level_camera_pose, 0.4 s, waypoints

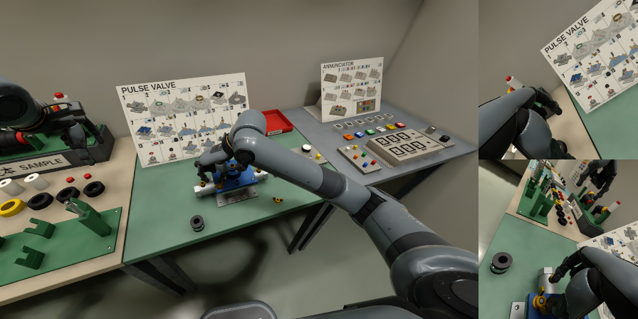R -78 428 344, 0 100 0, -98 0 20, 11, tips 19 29 122, 26 71 125, 6 43 75, -13 40 67. L -389 301 340, 0 100 0, 39 0 -92, 46, tips 17 -4 124, 27 -89 125, 6 -44 75, -13 -40 66. Base. Head -8 45. Camera 535, 0 71 71, 100 0 0
R480607336500600500402500520011t500500500i500500500m500500500r500500500 L403575335500600500539500408046t500500500i500500500m500500500r500500500 B500500500 E500500

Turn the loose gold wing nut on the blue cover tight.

R480607327500600500402500520020t497491502 B500500499
